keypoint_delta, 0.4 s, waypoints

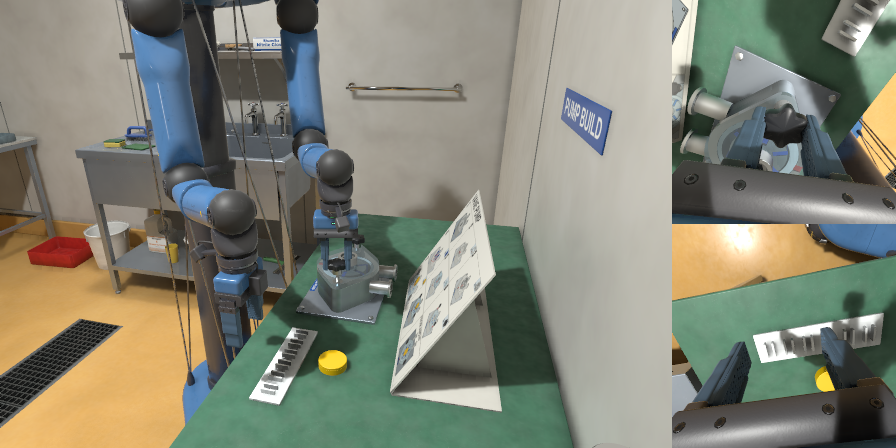R -173 481 685, 0 100 0, 27 0 96, 75. L -5 467 901, 0 100 0, -100 0 4, 39. Base. Camera 596, -1 38 92, 100 2 0

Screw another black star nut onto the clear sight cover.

R500500500 L502504500510500500490500500 B500500500
